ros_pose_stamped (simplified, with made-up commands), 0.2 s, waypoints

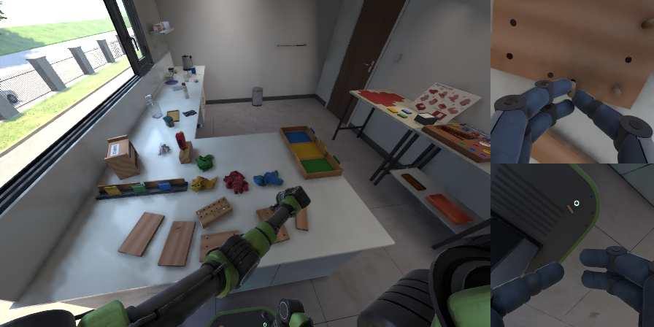R 116 -142 598, 0 0 -100, 69 -72 0, 14, tips 0 -16 129, 12 15 131, -12 15 130. L 531 -241 877, -7 1 -100, 94 34 -6, 0, tips 0 8 145, 12 -9 147, -12 -4 146. Base. Head -6 43. Camera 114 -11 1665, 72 -7 -69, -10 -99 0
right_pose: {position: {x: 0.1157, y: -0.1425, z: 0.5978}, orientation: {x: 0.928, y: 0.373, z: -0.001, w: 0.001}}
right_gripper: {position: 0.0142}
right_thumb: {thumb_x: 0.0000, thumb_y: -0.0161, thumb_z: 0.1294}
right_index: {index_x: 0.0115, index_y: 0.0151, index_z: 0.1306}
right_middle: {middle_x: -0.0115, middle_y: 0.0152, middle_z: 0.1305}
left_pose: {position: {x: 0.5310, y: -0.2408, z: 0.8767}, orientation: {x: -0.574, y: -0.818, z: 0.018, w: 0.030}}
left_gripper: {position: 0.0000}
left_thumb: {thumb_x: 0.0000, thumb_y: 0.0085, thumb_z: 0.1453}
left_index: {index_x: 0.0115, index_y: -0.0091, index_z: 0.1474}
left_middle: {middle_x: -0.0115, middle_y: -0.0043, middle_z: 0.1457}
base: {forward: 0.0000, left: 0.0000, turn_left: 0.000}
head: {pan: -0.103, tilt: 0.756}

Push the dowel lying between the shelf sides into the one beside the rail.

right_pose: {position: {x: 0.1157, y: -0.1425, z: 0.5978}, orientation: {x: 0.927, y: 0.375, z: 0.000, w: 0.000}}
right_gripper: {position: 0.0138}
right_thumb: {thumb_x: 0.0000, thumb_y: -0.0164, thumb_z: 0.1294}
right_index: {index_x: 0.0115, index_y: 0.0154, index_z: 0.1305}
right_middle: {middle_x: -0.0115, middle_y: 0.0144, middle_z: 0.1307}
left_pose: {position: {x: 0.5310, y: -0.2407, z: 0.8727}, orientation: {x: -0.574, y: -0.818, z: 0.018, w: 0.030}}
left_thumb: {thumb_x: 0.0000, thumb_y: 0.0051, thumb_z: 0.1438}
left_index: {index_x: 0.0115, index_y: -0.0029, index_z: 0.1454}
left_middle: {middle_x: -0.0115, middle_y: -0.0042, middle_z: 0.1457}
base: {forward: -0.0002, left: 0.0005, turn_left: 0.000}
